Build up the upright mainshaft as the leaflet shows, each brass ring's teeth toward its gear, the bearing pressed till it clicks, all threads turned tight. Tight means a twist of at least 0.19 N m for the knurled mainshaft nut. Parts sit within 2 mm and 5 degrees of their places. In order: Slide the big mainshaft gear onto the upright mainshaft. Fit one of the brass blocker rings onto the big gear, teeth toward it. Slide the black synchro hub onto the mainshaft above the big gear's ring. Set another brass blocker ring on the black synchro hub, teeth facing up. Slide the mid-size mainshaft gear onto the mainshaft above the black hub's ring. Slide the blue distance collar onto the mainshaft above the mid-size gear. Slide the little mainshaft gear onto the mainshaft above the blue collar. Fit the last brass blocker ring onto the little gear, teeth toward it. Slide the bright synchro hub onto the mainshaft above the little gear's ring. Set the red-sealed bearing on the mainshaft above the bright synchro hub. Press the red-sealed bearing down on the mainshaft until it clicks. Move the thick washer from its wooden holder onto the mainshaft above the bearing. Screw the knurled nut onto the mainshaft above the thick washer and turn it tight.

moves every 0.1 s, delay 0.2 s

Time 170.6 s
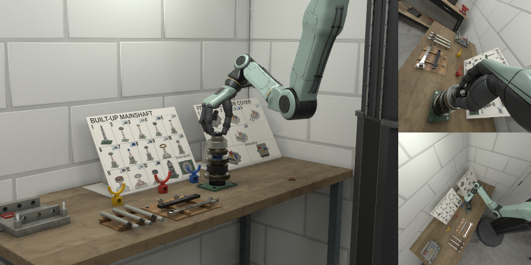C510 R517582727500600500407500463029t520529649i531577650m508577650r487548579e578550669

R500500500500517500500t504535488i498485495m499486494
R500499499500521500500r500500496
R499499499500523500500i498485495m500486494r500500497
R499499499501524500500m500485494r500500497
R499499499501524500500i497485495r500501497
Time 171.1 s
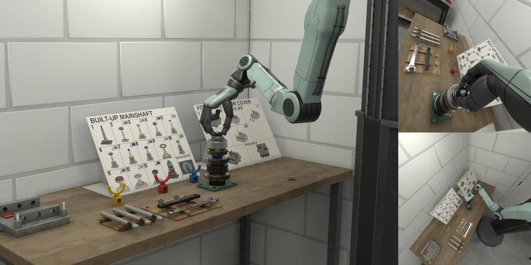C510 R517582727501600500400501491024t518533648i531576650m507577649r487548575e582553660

R499499499500523501500
R499499500500523501500t507532489r500501497
R499499500501523500500
R500499500501519499500t510533489r500501497
R500499501501514500500
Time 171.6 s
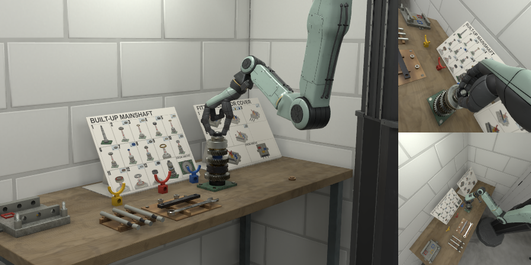C510 R517582727500600499405500532024t515533648i531575649m508577650r487549571e585555651

R500499501500508500500
Rt513533489m499483493r500501499
hold
hold
R500499500500509500500
